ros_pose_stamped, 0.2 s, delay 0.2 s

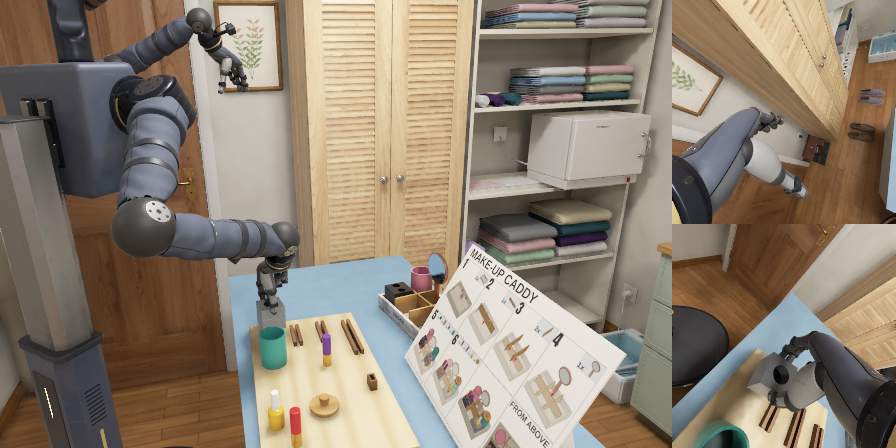R 185 -366 102, 0 0 -100, 62 79 0, 52, tips 15 12 124, 23 79 125, 7 79 126, -10 43 56, -22 42 51. L 590 41 577, 0 0 -100, -100 0 0, 96, tips 15 12 123, 21 -106 124, 4 -106 125, -13 -107 122, -28 -104 102. Base. Camera -603 -1008 632, 82 47 -32, 49 -87 -3
right_pose: {position: {x: 0.1853, y: -0.3663, z: 0.1018}, orientation: {x: -0.326, y: -0.945, z: 0.002, w: 0.000}}
right_gripper: {position: 0.0518}
right_thumb: {thumb_x: 0.0151, thumb_y: 0.0125, thumb_z: 0.1244}
right_index: {index_x: 0.0234, index_y: 0.0794, index_z: 0.1253}
right_middle: {middle_x: 0.0065, middle_y: 0.0792, middle_z: 0.1257}
right_ring: {ring_x: -0.0101, ring_y: 0.0425, ring_z: 0.0565}
right_little: {little_x: -0.0217, little_y: 0.0418, little_z: 0.0515}
left_pose: {position: {x: 0.5902, y: 0.0412, z: 0.5769}, orientation: {x: 0.707, y: -0.707, z: 0.000, w: 0.000}}
left_gripper: {position: 0.0960}
left_thumb: {thumb_x: 0.0151, thumb_y: 0.0120, thumb_z: 0.1231}
left_index: {index_x: 0.0211, index_y: -0.1057, index_z: 0.1242}
left_middle: {middle_x: 0.0040, middle_y: -0.1062, middle_z: 0.1253}
left_ring: {ring_x: -0.0125, ring_y: -0.1069, ring_z: 0.1216}
left_little: {little_x: -0.0281, little_y: -0.1044, little_z: 0.1022}
base: {forward: 0.0000, left: 0.0000, turn_left: 0.000}

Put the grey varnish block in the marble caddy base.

right_pose: {position: {x: 0.2030, y: -0.4038, z: 0.1240}, orientation: {x: -0.388, y: -0.922, z: 0.002, w: 0.000}}
right_gripper: {position: 0.0372}
right_thumb: {thumb_x: 0.0161, thumb_y: 0.0269, thumb_z: 0.1224}
right_index: {index_x: 0.0235, index_y: 0.0728, index_z: 0.1243}
right_middle: {middle_x: 0.0056, middle_y: 0.0707, middle_z: 0.1237}
right_ring: {ring_x: -0.0103, ring_y: 0.0430, ring_z: 0.0556}
right_little: {little_x: -0.0213, little_y: 0.0417, little_z: 0.0517}
left_pose: {position: {x: 0.5903, y: 0.0410, z: 0.5767}, orientation: {x: 0.707, y: -0.707, z: 0.000, w: 0.000}}
